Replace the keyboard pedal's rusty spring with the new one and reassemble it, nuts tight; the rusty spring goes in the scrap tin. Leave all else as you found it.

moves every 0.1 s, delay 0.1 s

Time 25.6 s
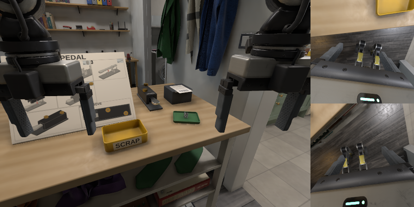C525 R545539302500600500600500505110e605497265 L454541301500600500600500505110e395499262 E497525

hold
R500498500 L500498500
R500493500e500493500 L500493500e500493500
R500487500e500486500 L500487500e500486500
R500481500e500481500 L500481500e500481500
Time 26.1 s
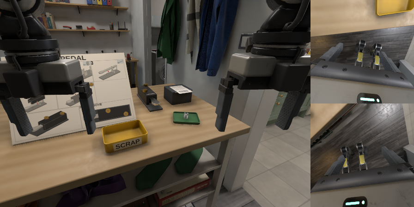C524 R544536306500600500600500505110e604495269 L453538306500600500600500505110e394497266 E497525

R500476500e499479500 L500476500e501479500
R500474500e499478500 L500474500e501478500
R500477500e500479500 L500477500e500478500
R500480500e500479500 L500480500e500479500
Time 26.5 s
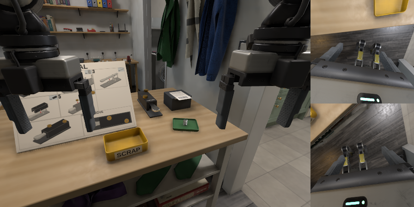C523 R545536308500600500600500505110e605497271 L454538307500600500600500505110e395499268 E497525

R500480500e500479500 L500480500e500479500
R500480500e500479500 L500479500e500479500
R500480500e500479500 L500479500e500479500
R500479500e500479500 L500479500e500479500
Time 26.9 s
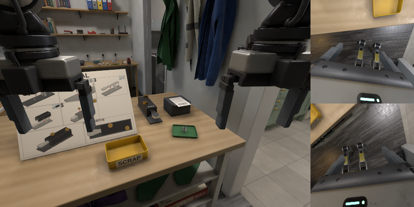C524 R544535306500600500600500506110e604494269 L453537304500600500600500506110e394496264 E497525

R500479500e500479500 L500480500e500479500
R500478500e500479500 L500479500e500479500
R500479500e500479500 L500479500e500480500
R500480500e500480500 L500480500e500480500
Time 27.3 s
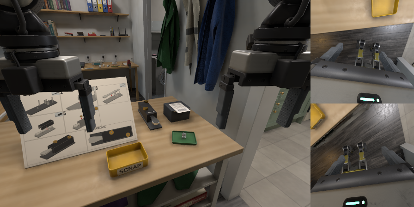C524 R548537306500600500600500504110e607496268 L457539306500600500600500504110e398499267 E497525

R500483500e501481500 L500483500e499481500
R500488500e502483501 L500488500e499483500
R500494500e501490500 L500494500
hold
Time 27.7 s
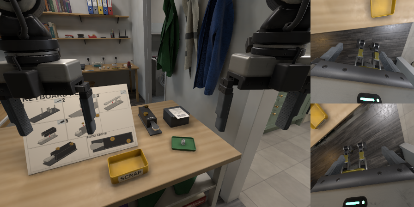C525 R546539308500600500600500506110e606498271 L455541306500600500600500506110e396500266 E497525

hold
hold
hold
hold
R500500500 B500500494
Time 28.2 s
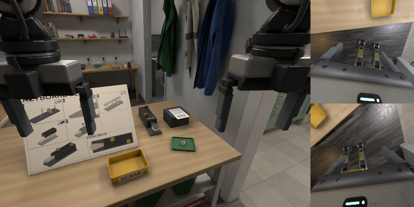C525 R546540308500600500600500506110e606498271 L455542306500600500600500506110e396500266 E497525

B500500482
B500500467
B500500453
R501500499 L501500500 B500500442
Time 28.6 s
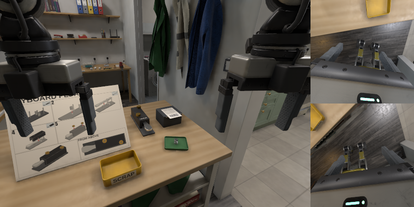C525 R547538307500600500600500503110e606497270 L456541307500600500600500503110e396499267 E497525

B500500433
L501500501 B500500429
R501500500 B500500427
B500500430
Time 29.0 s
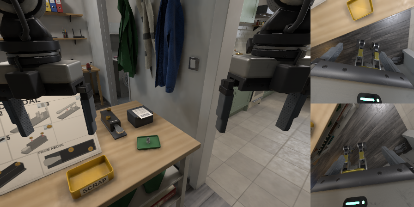C524 R548537307500600500600500502110e605496271 L457539309500600500600500502110e395498268 E497525

B500500435
B500500444
R499499500 B500500455
B500500469
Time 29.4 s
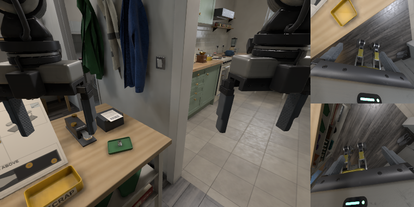C525 R547536304500600500600500503110e606494267 L456538305500600500600500503110e396496265 E497525

L499500499 B500500484
R499500501 B504500496
B514500501
L499500501 B529500501
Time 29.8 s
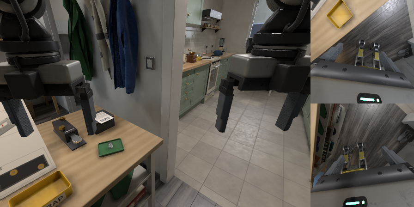C524 R545535306500600500600500505110e606494268 L454538305500600500600500505110e396496265 E497525

B542500500
B552500500
B559500500
B562500500
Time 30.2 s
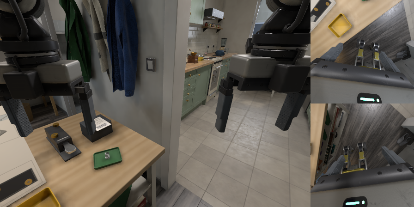C525 R544540309500600500600500504110e604499268 L453542310500600500600500504110e393501268 E497525

B560500500
B555500500
B548500500
B537500500
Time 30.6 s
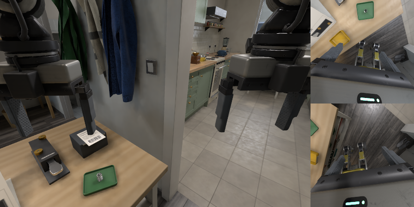C525 R545541308500600500600500503110e605499267 L454543309500600500600500503110e394501268 E497525

B523500500
B509500500
B501500503
B499500509
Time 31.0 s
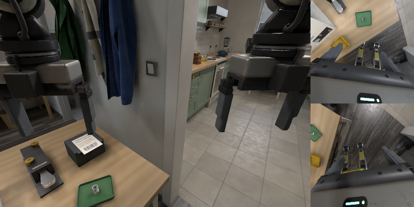C525 R546537307500600500600500505110e606496269 L454540307500600500600500505110e395498267 E497525

B499500516
B500500523
R499500500 B501500530
B501500536
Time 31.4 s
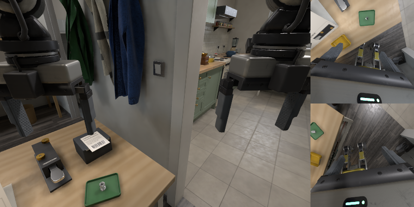C524 R546540308500600500600500506110e607499270 L455543306500600500600500506110e397501267 E497525

B500500542
B500500548
L499500499 B500500553
B500500558
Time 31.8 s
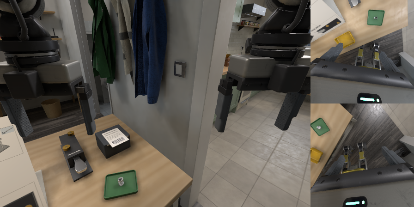C524 R544538310500600500600500507110e606497271 L453540307500600500600500507110e396499269 E497525

R499500500 B500500563
B500500568
B500500572
B500500575
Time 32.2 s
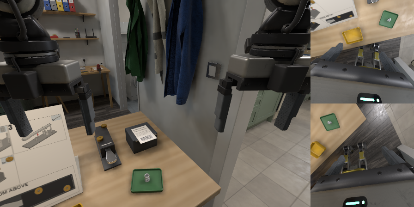C524 R544538308500600500600500507110e606496269 L453540305500600500600500507110e396499268 E497525

B500500578
B500500581
B500500583
B500500584
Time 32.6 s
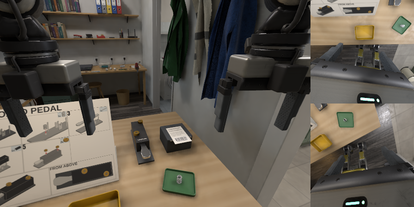C525 R538538311500600500600500508110e601496272 L447540308500600500600500508110e391498270 E497525

B500500585
B500500585
B500500585
B500500584
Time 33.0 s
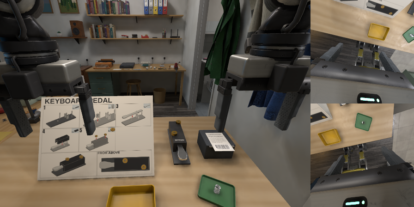C525 R543542309500600500600500507110e606501270 L452544306500600500600500507110e395503269 E497525

B500500583
B500500582
B500500580
B500500577
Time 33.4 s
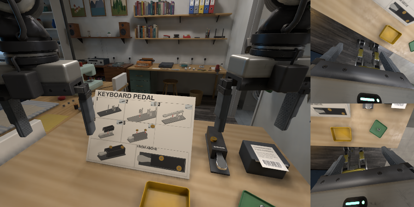C525 R540541311500600500600500508110e603499272 L449543308500600500600500508110e393502270 E497525

B500500573
B500500569
B500500565
B500500561
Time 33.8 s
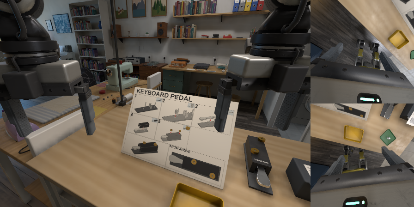C525 R537539306500600500600500509110e599497271 L446541301500600500600500509110e389499259 E497525

B500500555
B500500550
B500500544
B500500539
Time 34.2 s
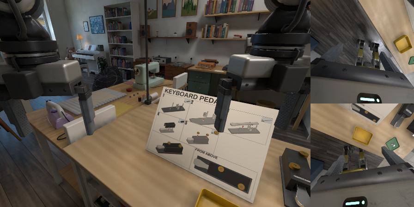C525 R544540307500600500600500507110e606499269 L453543305500600500600500507110e396501266 E497525

R501500500 B500500532
B500500526
L501500500 B500500519
B500500512
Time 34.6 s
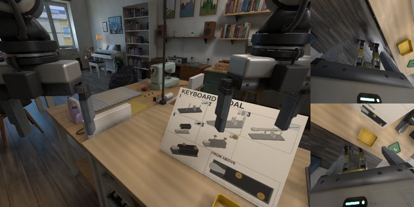C525 R543539308500600500600500506110e603497271 L451541306500600500600500506110e393500266 E497525

B500500506
hold
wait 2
E488503
E462510
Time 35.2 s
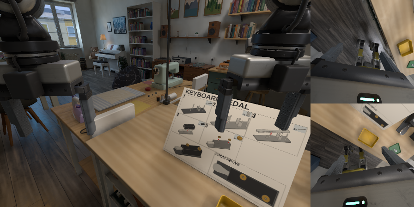C525 R544539307500600500600500505110e604497270 L453541307500600500600500505110e394500268 E497525

E428519
E396528
E372534
E361537
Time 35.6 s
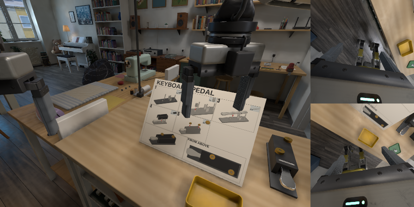C527 R529538316500600500597500524110e596496290 L440540298500600500597500524110e389498248 E483528

E363536
E380531
E409524
E445514
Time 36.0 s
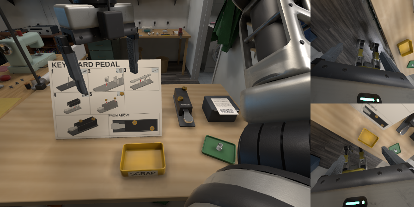C536 R478537320500600500569500572110e547495334 L412539257500600500569500572110e397497188 E450537

hold
hold
hold
hold
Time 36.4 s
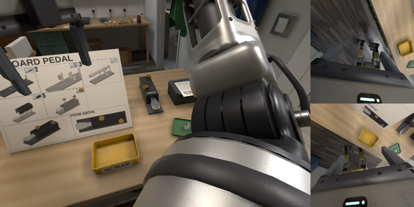C540 R457533309500600500549500587110e521492339 L409536231500600500549500587110e410494160 E439540

hold
hold
R507505506497510504500
R516511513494521508500
R524517519491531510500
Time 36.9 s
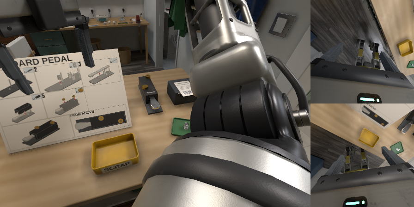C540 R458536311496600497557504582110e523494342 L409537232500600500548500588110e412495161 E439540

R527519522488536511460
R529520523484538511460
R529520524482538510460
R528520524480538508470
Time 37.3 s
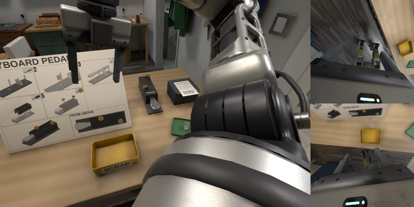C540 R470543319475596485588529539064e545513346 L409536231500600500549500587110e411494160 E439540

R525519525478537506500
R521519527476535505500e534562480
R517519530474534505500
R511519532472532504500
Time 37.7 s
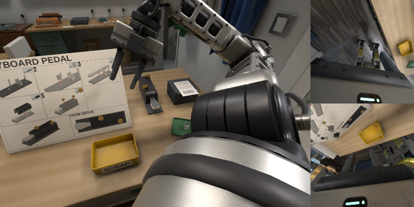C540 R480551331454585473589540477044e564540340 L409536231500600500549500587110e411494160 E439540

R506519534470531502500
R500518536469529501500e507517488
R496518539467528500500e502510494
R493518540466526499500e499502500
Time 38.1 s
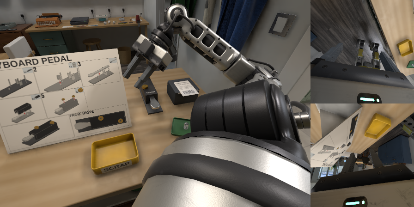C540 R482560347437568462565519427044e571555334 L409536232500600500548500588110e412495161 E439540

R493518540464524499500e497494505
R493517539464521498500e496480510
R493515537465518498500e493468515
R494512530472514498500e490469515
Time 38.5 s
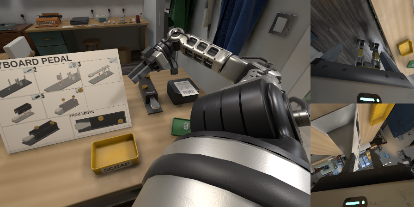C540 R479567363424547455536472411044e570551334 L409536231500600500549500587110e411494160 E439540

R496509521481509498500e489478512
R498504511491504499500
R499501503497501500500
hold
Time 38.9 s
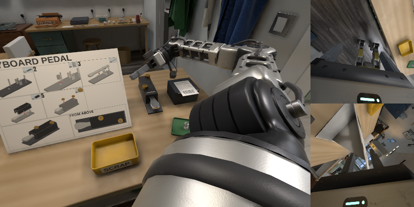C540 R476569375420537453525450417044e564540344 L407534235500600500549500587110e409493165 E439540

hold
hold
R494503495501501500500
R489506489500502500500e504500497
R486507487500502500500e503494499
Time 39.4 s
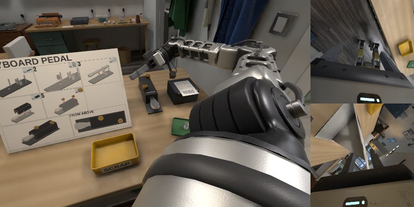C540 R476570369419537454525450417044e566541339 L409535231500600500549500587110e411494160 E439540

R485507489
R485508490
R485507491
R487507492e495493504
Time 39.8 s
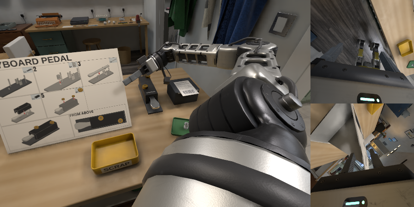C540 R469572369419537455524450417044e564538344 L407534235500600500549500587110e409493165 E439540

R489505494e495493504
R494503497e497496502
R498501499
hold
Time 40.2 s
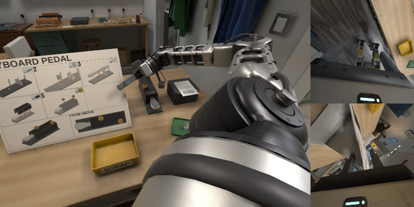C540 R466576362419537455524450417044e563537341 L409536231500600500549500587110e411494160 E439540

R500500500500500500460
R500500500500500500460
R500500500500500500471
hold
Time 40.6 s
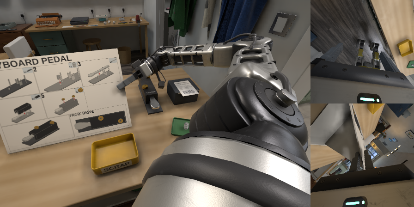C540 R466576362419537455524450417002e563536341 L409536231500600500549500587110e411494160 E439540

hold
hold
R492499499
R485499496
R480500494
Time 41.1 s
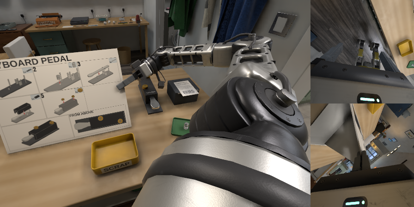C540 R465575362419537455524450417003e563536342 L409535231500600500549500587110e411494160 E439540

R480500494
R483500495
R488500496
R494500498
